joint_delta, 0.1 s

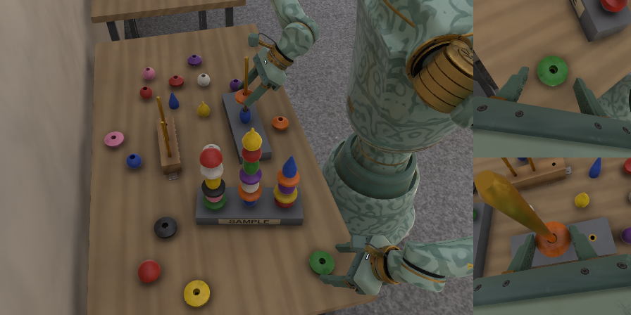R joints 116 9 -115 124 77 -92 144, 463 8 140, 63 11 -77, 16 -99 -1, 55. L joints 123 133 -129 120 114 -60 -40, 300 460 42, 51 -37 -77, -59 -81 0, 74. Torso joints 245. Base. Camera 529 777 826, -3 -62 -78, -100 6 0

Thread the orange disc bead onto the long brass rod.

R456490472484449500517497 L500501500500501500499500 B500500500
